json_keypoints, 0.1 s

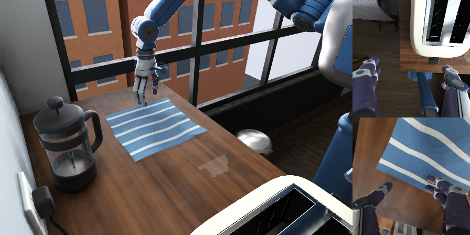R 527 -495 39, 1 1 -100, 86 50 1, 70, tips 0 -49 146, 12 38 147, -12 37 147. L 547 225 232, 0 0 -100, 0 -100 0, 126, tips 0 75 145, 12 -74 147, -12 -74 147. Camera 881 207 476, -47 -68 -56, -83 55 2
{"right": {"points": [525.5, -495.4, 159.0, 488.1, -517.1, 38.4, 565.6, -472.1, 39.6], "thumb": [0.0, -48.7, 145.8], "index": [11.5, 38.4, 146.6], "middle": [-11.5, 37.4, 146.7]}, "left": {"points": [547.1, 225.4, 352.0, 546.6, 152.2, 232.1, 546.5, 298.3, 232.0], "thumb": [0.0, 75.2, 145.4], "index": [11.5, -74.1, 146.5], "middle": [-11.5, -74.1, 146.5]}}

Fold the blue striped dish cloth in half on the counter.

{"right": {"points": [513.9, -495.8, 158.5, 486.8, -518.1, 38.4, 541.8, -472.9, 38.6], "thumb": [0.0, -39.7, 145.8], "index": [11.5, 26.4, 146.6], "middle": [-11.5, 25.4, 146.7]}, "left": {"points": [546.7, 225.0, 352.1, 546.4, 151.9, 232.1, 546.3, 298.0, 232.0]}}
